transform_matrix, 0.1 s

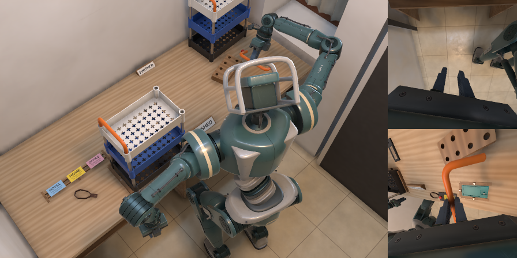R 461 -291 896, -17 40 -90, 34 -83 -44, 13. L 0 443 640, 0 0 -100, 0 -100 0, 27. Base. Camera -572 570 2317, 48 -26 -84, -46 -89 1
right matrix: 0.924 0.340 -0.172 0.461 0.382 -0.831 0.404 -0.291 -0.006 -0.439 -0.898 0.896; gripper: 0.013
left matrix: 1.000 -0.004 -0.001 0.000 -0.004 -1.000 -0.003 0.443 -0.001 0.003 -1.000 0.640; gripper: 0.027
base: 0.000 0.000 0.000

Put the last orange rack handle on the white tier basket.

right matrix: 0.931 0.305 -0.202 0.448 0.366 -0.791 0.491 -0.245 -0.010 -0.531 -0.847 0.922; gripper: 0.000
